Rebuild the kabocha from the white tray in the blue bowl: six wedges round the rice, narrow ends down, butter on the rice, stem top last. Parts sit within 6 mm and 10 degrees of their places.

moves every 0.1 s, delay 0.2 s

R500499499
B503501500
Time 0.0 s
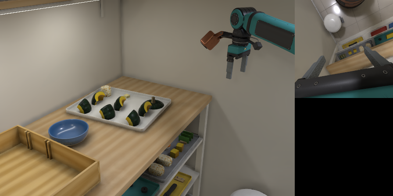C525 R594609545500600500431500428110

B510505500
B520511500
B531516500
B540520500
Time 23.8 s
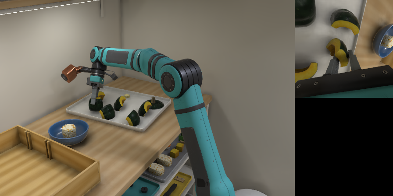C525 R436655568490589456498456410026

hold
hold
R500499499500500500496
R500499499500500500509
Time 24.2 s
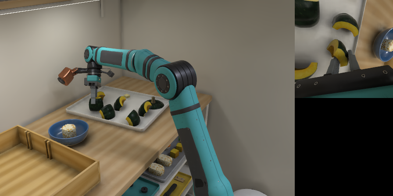C525 R437655568499590456498456410024

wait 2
R500499498500500500490
hold
R500497498
R501496499
R501494499
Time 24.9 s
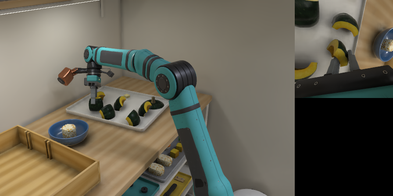C525 R436655568499590456498456410023

R501492499
R500489499
R500485498
R500476493
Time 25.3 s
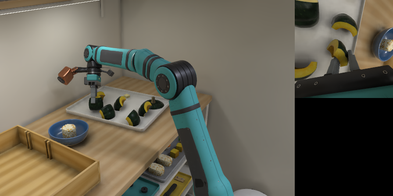C525 R436654568499590456498456410023

R500466484
R498457467
R497454450500499500500
R496458434500497500500
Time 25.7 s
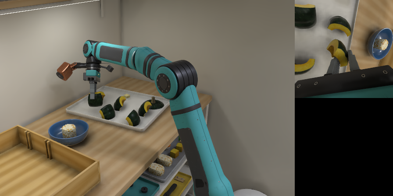C525 R436646566499590456498456410023

R496465424500492501500
R497474419501485501500
R497481416502476501500
R498488415502469501500
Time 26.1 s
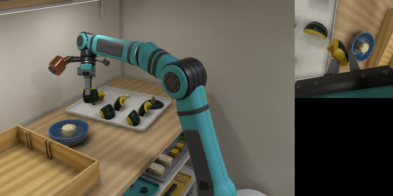C525 R435634545501590456503456410023

R498493415502464501500
R498498417502462501500
R498502422502464501500
R498505436501472501500
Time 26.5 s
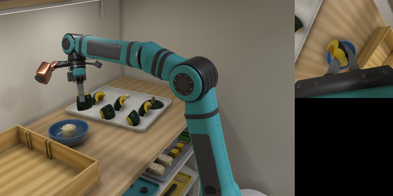C525 R434630518514591462533459415023

R499506453500481501500
R500504473
R500502487500495500500
R501499496
